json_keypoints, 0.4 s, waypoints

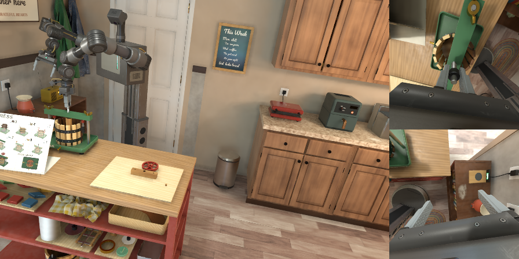R 447 -341 386, 33 -7 -94, 61 -75 27, 110. L 510 87 283, 0 0 -100, -81 -58 0, 23. Base. Camera 1377 1688 908, -75 -54 -38, -62 78 13
{"right": {"points": [407.2, -332.0, 499.3, 407.8, -292.0, 368.8, 486.5, -389.3, 404.1]}, "left": {"points": [510.1, 87.3, 402.7, 492.6, 74.6, 282.7, 527.7, 99.9, 282.7]}, "base": [0.0, 0.0, 0.000]}

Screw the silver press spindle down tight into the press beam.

{"right": {"points": [406.6, -331.8, 499.8, 407.5, -291.3, 369.5, 486.2, -388.6, 404.7]}, "left": {"points": [508.9, 89.0, 402.7, 499.3, 92.0, 282.7, 518.5, 85.6, 282.7]}}
